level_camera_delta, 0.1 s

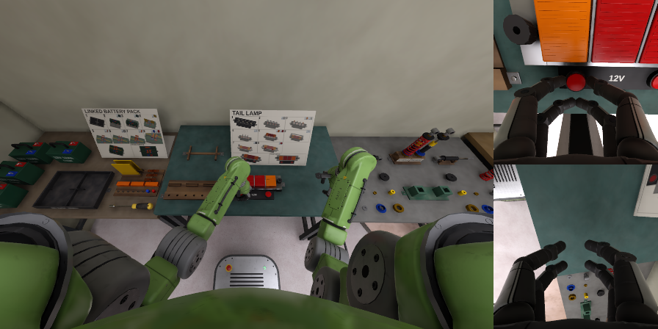R 363 691 331, 6 99 14, 5 -14 99, 28, tips 18 -22 146, 18 22 146, -18 22 147, -18 -22 146. L -33 781 324, 0 100 -1, 100 0 -2, 28, tips 19 22 146, 18 -22 146, -18 -6 142, -18 7 142. Base. Head 0 57. Camera 816, 0 84 54, 100 0 0

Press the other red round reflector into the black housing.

R500500500500500500501t500500500i500500500m500499500r500500500 L500506500500500500485t500487496i500517494m500503499r500498499 B500500500 E500499
